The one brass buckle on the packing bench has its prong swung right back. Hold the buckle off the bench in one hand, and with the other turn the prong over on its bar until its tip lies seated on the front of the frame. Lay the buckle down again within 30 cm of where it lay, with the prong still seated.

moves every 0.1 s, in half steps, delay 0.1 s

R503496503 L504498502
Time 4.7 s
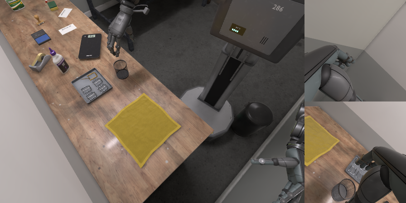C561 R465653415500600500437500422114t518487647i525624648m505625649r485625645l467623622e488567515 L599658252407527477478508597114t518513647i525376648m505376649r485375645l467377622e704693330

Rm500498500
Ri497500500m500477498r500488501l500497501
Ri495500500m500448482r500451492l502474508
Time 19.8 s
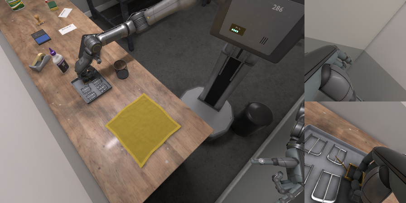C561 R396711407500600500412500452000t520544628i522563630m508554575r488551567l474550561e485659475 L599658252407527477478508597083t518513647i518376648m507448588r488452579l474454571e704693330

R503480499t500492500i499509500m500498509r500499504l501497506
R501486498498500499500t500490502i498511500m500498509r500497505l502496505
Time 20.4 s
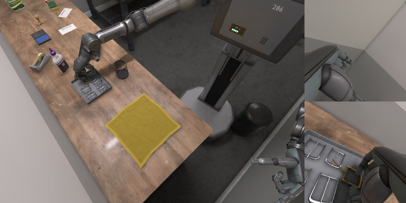C561 R395708406502600497413500451020t520528628i520581630m508551585r488548576l474547569e483657476 L599657252407527477478508597083t518513647i518376648m507448588r488452579l474454571e704693330

R482492501483494490500t496490511i498510507l501500502
R482492501483494490500t497495506
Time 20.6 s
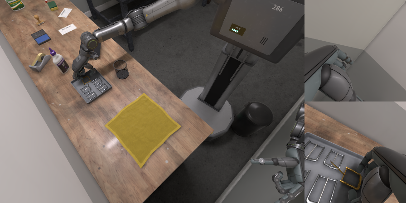C561 R394707406505600492414501449031t518521632i519589631m508552588r488548578l474547570e482656475 L599657252407527477478508597083t518513647i518376648m507448588r488452579l474454571e704693330

R485498500484494492500
R487500500485494493500t500501498
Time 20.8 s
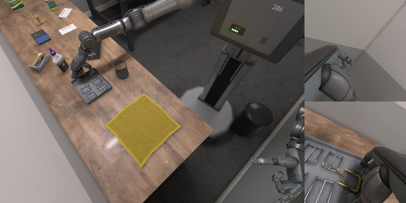C561 R393707406508599488415501448037t516518637i518593636m508552588r488548579l475547571e481654475 L599657252407527477478508597083t518513647i518376648m507448588r488452579l474454571e704693330

R491506500
R497512501495498497500t502500499
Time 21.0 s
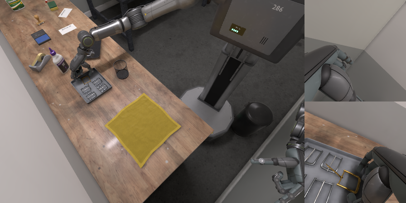C561 R391707406510598484416500446036t516518636i518593637m508552588r488548579l475547571e480653474 L599657252407527477478508597083t518513647i518376648m507448588r488452579l474454571e704693330

R502514501
R502512501
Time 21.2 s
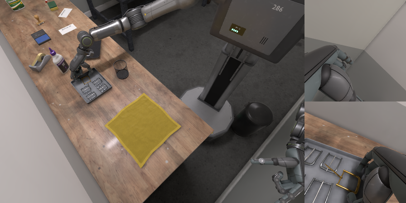C561 R391709406511598483416500446036t517518636i518593637m508552588r488548579l475547571e480652473 L599657252407527477478508597083t518513647i518376648m507448588r488452579l474454571e704693330

hold
hold
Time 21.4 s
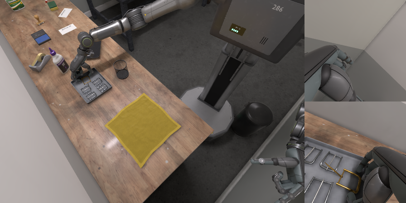C561 R391710406511598483416500446036t518518635i518593637m508552588r488548579l475547571e480653472 L599657252407527477478508597083t518513647i518376648m507448588r488452579l474454571e704693330

hold
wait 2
R504502500t500502497i500498497
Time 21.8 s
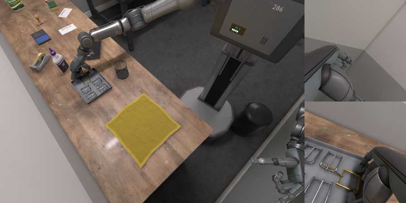C561 R391710406511598483416500446036t518518635i518593637m508552588r488548579l475547571e480653472 L599657252407527477478508597083t518513647i518376648m507448588r488452579l474454571e704693330

R505506498t501505493i501495493
R505508498t501505493
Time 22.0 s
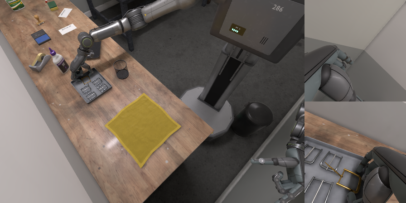C561 R391710406512598483416500446034t518519634i518592635m508552588r488548579l475547571e480653472 L599657252407527477478508597083t518513647i518376648m507448588r488452579l474454571e704693330

R505506498t501504496i501496496
R504504500t501503499i501496499
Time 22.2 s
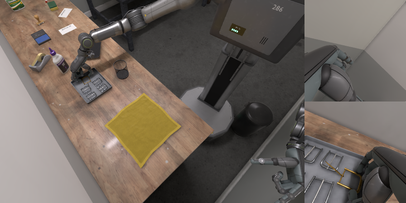C561 R391711405511598483416500446029t519523628i519588630m508552588r488548579l475547571e480653472 L599658252407527477478508597083t518513647i518376648m507448588r488452579l474454571e704693330

Ri501496500
Rt500502500i500495500
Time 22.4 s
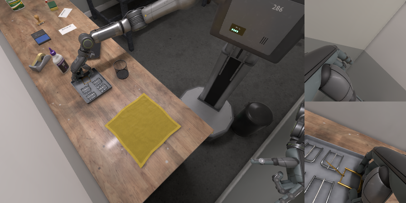C561 R391712405511598483416500446026t519525628i520586629m508552588r488548579l475547571e480654471 L599657252407527477478508597083t518513647i518376648m507448588r488452579l474454571e704693330

Rt499502501i500497499m500500499
R502494501m500500498r500500498l500500498 L500498504497504501500
R502492501t501505498i501495498m500500497r500500497 L494494508495508502500
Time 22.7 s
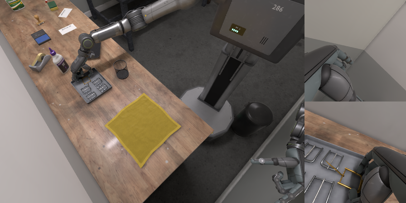C561 R391712405511598483416500446026t519525629i520585630m508552588r488548579l475547571e480654471 L599657252407527477478508597083t518513647i518376648m507448588r488452579l474454571e704693330

R502484501i501495499l500500498 L487490514490514502500
R503476499 L477484520486520502500
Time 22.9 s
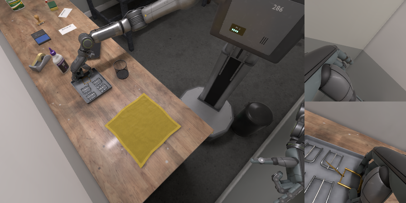C561 R391711405511598483416500446025t520525629i520585629m508552586r488548576l475547569e480654471 L598657252406526479480509598083t518513647i518376648m507448588r488452579l474454571e704693330

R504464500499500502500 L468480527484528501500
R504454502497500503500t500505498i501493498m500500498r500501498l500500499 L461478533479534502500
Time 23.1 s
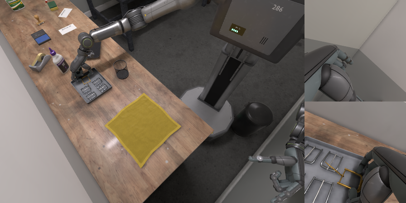C561 R391710405511598483416500446025t520526628i520585630m508552585r488548576l475547569e480653472 L596656254405525483486513598083t518513647i518376648m507448588r488452579l474454571e704693330

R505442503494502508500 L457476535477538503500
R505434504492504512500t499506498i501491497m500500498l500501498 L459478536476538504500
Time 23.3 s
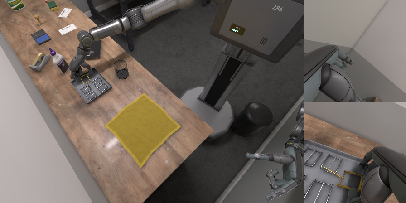C561 R391706405510598482416499446025t520526628i520585630m508552584r488548575l474547568e480652473 L592654257403524490495518598083t518513647i518376648m507448588r488452579l474454571e704692329

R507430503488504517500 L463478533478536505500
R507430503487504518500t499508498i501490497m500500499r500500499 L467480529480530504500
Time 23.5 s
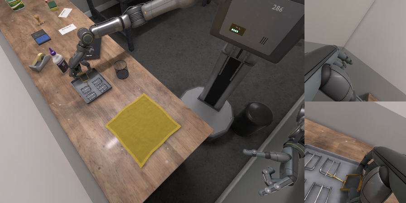C561 R391701406507598480415495447025t520526628i520585630m508552583r488549574l474547567e480651477 L588653260403523499505525597083t518513647i518376648m507448588r488452579l474454571e703692328

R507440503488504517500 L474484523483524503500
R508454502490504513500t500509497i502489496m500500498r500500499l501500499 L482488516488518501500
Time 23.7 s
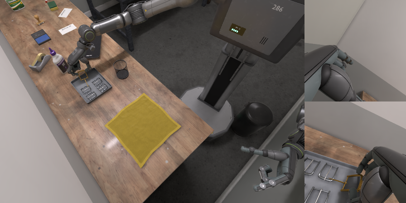C561 R391696406501597476415489448025t520526629i520585630m508552583r488549573l474548566e481650482 L586651263403522506512530595083t518513647i518376648m507448588r488452579l474454571e703692327

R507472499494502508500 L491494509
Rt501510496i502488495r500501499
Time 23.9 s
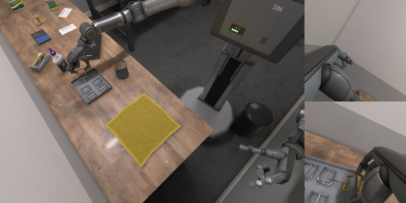C561 R391693406498597474415484450025t519526629i520585630m508552582r488549573l475548566e482650485 L584650264403522510517533593083t518513647i518376648m507448588r488452579l474454571e702691326

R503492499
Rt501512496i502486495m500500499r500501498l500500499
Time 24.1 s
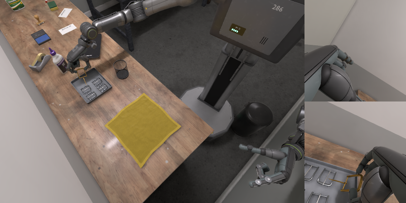C561 R392692405497596473415483450025t520526629i520585630m508552581r488549573l475548566e482650487 L584650265403522511518533593083t518513647i518376648m507448588r488452579l474454571e701691325

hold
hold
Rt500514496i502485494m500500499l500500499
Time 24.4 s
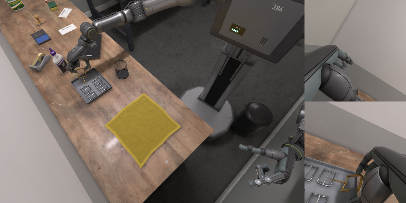C561 R391692406497596473415483450025t520526629i520585630m508552580r488550571l474548565e482649487 L583650265403522511518533592083t518513647i518376648m507448588r488452579l474454571e701691325

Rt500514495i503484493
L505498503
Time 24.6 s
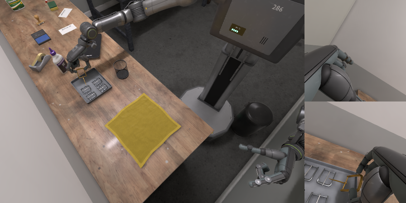C561 R391692406497596473415483450025t520526629i520585630m508552580r488550571l474548564e482649487 L583650265403522511518533592083t518513647i518376648m507448588r488452579l474454571e701691325

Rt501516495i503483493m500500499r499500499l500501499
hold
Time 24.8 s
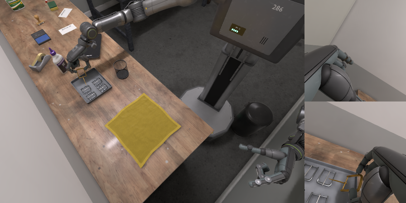C561 R391692406497596473415483450025t520526629i520585630m508552579r488550571l474548564e482649487 L584650265403522511518533592083t518513647i518376648m507448588r488452579l474454571e701691325

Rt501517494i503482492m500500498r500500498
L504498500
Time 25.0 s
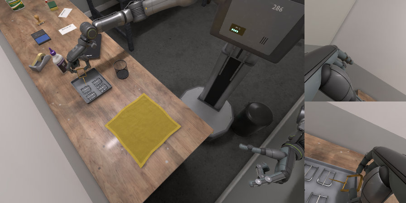C561 R391692406497596473415483450025t520526629i520584630m508552578r488550569l474549563e482649487 L584650265403522511518533593083t518513647i518376648m507448588r488452579l474454571e702691325

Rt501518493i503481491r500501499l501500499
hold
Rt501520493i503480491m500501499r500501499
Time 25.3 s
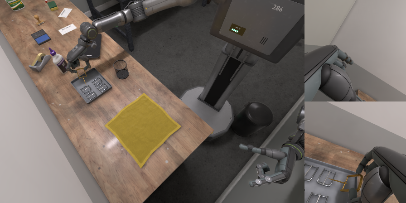C561 R391692406497596473415483450025t520526629i520584630m508552577r488550569l474549563e482649487 L584650265403522511518533593083t518513647i518376648m507448588r488452579l474454571e702691325

R510494498497498501500
R519492493497496501500t501521492i504479490l500501499
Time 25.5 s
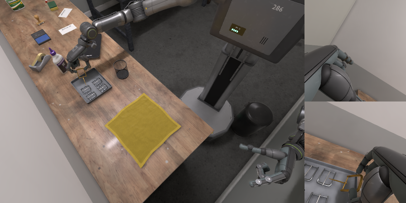C561 R391692405497596473415483450025t520526629i520584630m508553577r488551568l474549562e482649487 L584650265403522511518533593083t518513647i518376648m507448588r488452579l474454571e702691325

R535486481493492501500
R556480469491488500500t501522491i504478489m500500499r500500499
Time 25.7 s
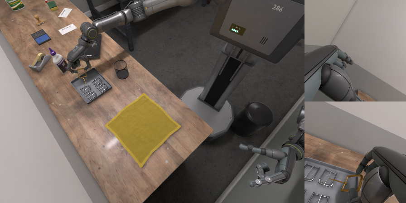C561 R393692405497596472416482449025t520526629i520584630m508553577r488551568l474549562e482649487 L584650265403522511518533593083t518513647i518376648m507448588r488452579l474454571e702691325

R578474454487482500500 L501498503497502501500
R597468443482476501500t501523491i504477489m500500499l500500499 L497496505496506500500
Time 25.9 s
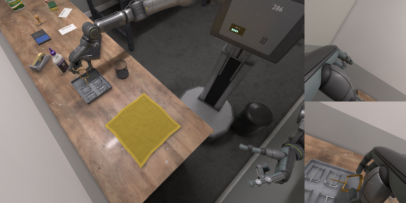C561 R397690402498595470418481447025t520526629i520584630m508553576r488551568l474550562e483650489 L584650265403522511518533592083t518513647i518376648m507448588r488452579l474454571e702691325

R609466435479474502500t501521492i504479490m500500499r499501499 L489496510493512501500
R616464430478472501500t501523491i504477489 L476496518488520501500
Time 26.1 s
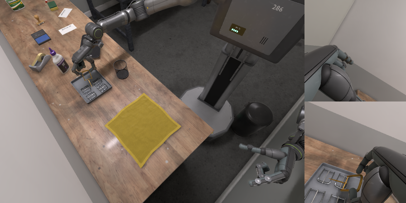C561 R404688397499594465421478442025t520526629i520584630m508553575r488551567l474550561e484651491 L583650266403522512520535592083t518513647i518376648m507448588r488452579l474454571e702691325

R618464429478470501500 L467496524483526503500
R619464427476470500500 L457494531479534503500
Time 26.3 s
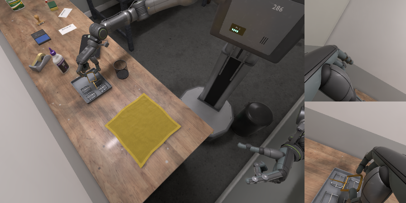C561 R413685391501592460426474438025t520526629i520584630m508553575r488551567l474550561e486652494 L581650267404523517524538589083t518513647i518376648m507448588r488452579l474454571e701691324

R621466428476470500500 L453496536476538504500
R621466428476470500500 L449496538474542504500
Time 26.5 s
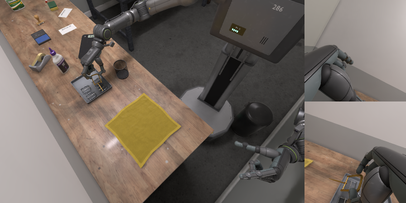C561 R422683386504589455431470434025t520526629i520584630m508553575r488551567l474550561e488654495 L578650270406523524532543585083t518513647i518376648m507448588r488452579l474454571e698691323

R621468428476470500500 L448500542474542504500
R619468427476468500500 L448504542472542503500
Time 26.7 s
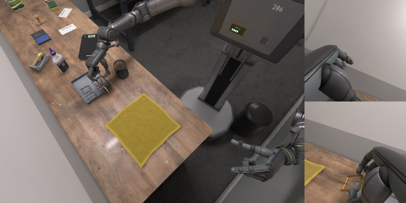C561 R432680380508586450436466431025t520526629i520584630m508553575r488551567l474550561e490656495 L573650273409524533541549577083t518513647i518376648m507448588r488452579l474454571e693691321

R620470425476468500500 L448508542472542505500
R620472425478470501500 L448512542472544505500
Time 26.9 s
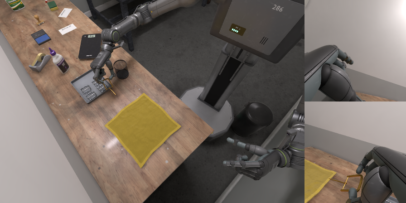C561 R441678374512583445442461428025t520526629i520584630m508553575r488551567l474550561e492659494 L569651277413526541548554569083t518513647i518376648m507448588r488452579l474454571e688691320

R620472425478470501500 L448518542473544505500
R620474425478470501500 L445522543474544504500
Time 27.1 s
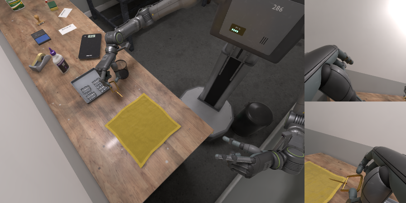C561 R450676368516580442448456426025t520526629i520584630m508553575r488551567l474550561e494663492 L565652280417529549555560558083t518513647i518376648m507448588r488452579l474454571e683691318

R620474425475470502500 L445528543474542504500
R620476425475468502500 L445530543472542503500
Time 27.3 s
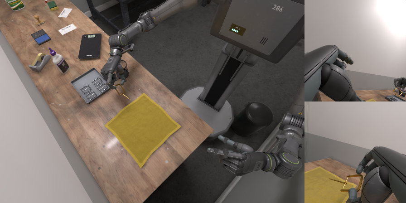C561 R460674361521576439455452425025t520526629i520584630m508553575r488551567l474550561e496668488 L560654284423531556561564547083t518513647i518376648m507448588r488452579l474454571e676690316

R620478425475470502500 L445536543472542503500
R621478423478470501500 L445538543472542503500
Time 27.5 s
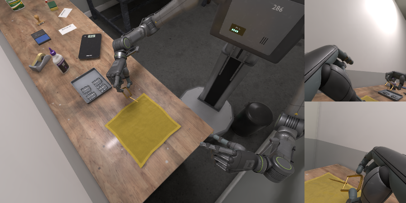C561 R469672355525572435461447425025t520526629i520584630m508553575r488551567l474550561e499673483 L556657288430535562565568535083t518513647i518376648m507448588r488452579l474454571e669689315

R621480423478470501500 L444542545472542503500
R621480423478468501500 L442546544472542503500
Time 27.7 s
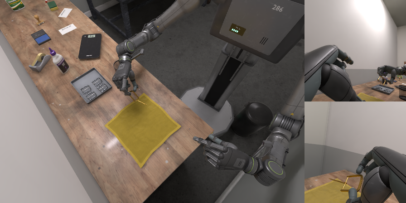C561 R479671349530568433467442426025t520526629i520584630m508553575r488551567l474550561e503678477 L552661291437539567567570523083t518513647i518376648m507448588r488452579l474454571e661688314

R621482423478468501500 L442548544472542503500
R621482423478470501500 L442550544472542503500
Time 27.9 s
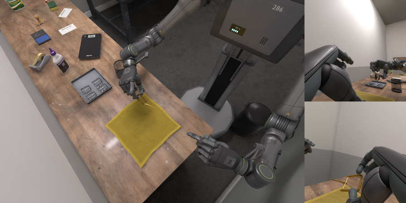C561 R488669343536564432474437427025t520526629i520584630m508553575r488551567l474550561e507683470 L547665295444544571568572510083t518513647i518376648m507448588r488452579l474454571e653686313

R615484427478470501500 L445548543474540504500
R605486434479474502500 L451544539475538502500
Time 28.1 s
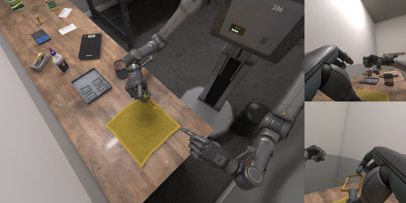C561 R498668337541560432480433429025t520526629i520584630m508553575r488551567l474550561e512688462 L543669298452548573568573496083t518513647i518376648m507448588r488452579l474454571e645683312

R587488445482478501500 L460536534479532502500
R568490458487484500500 L470526526484524501500
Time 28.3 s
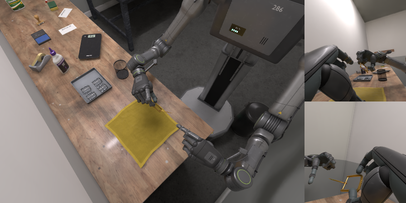C561 R506667331545557431485429431025t520526629i520584630m508553575r488551567l474550561e518691454 L539673301459553575566573485083t518513647i518376648m507448588r488452579l474454571e638680311

R545494474491488500500 L481516518
L491506511494508499500
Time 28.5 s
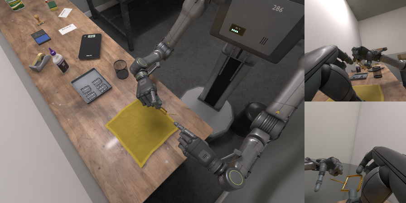C561 R511666328548554431488426433025t520526629i520584630m508553575r488551567l474550561e522693449 L537675303464555575565573478083t518513647i518376648m507448588r488452579l474454571e632677311

R513496495t501519493i504480491m500501499r500500499 L497502505
Rt500514495i503485494m500501498r500501498l500501499
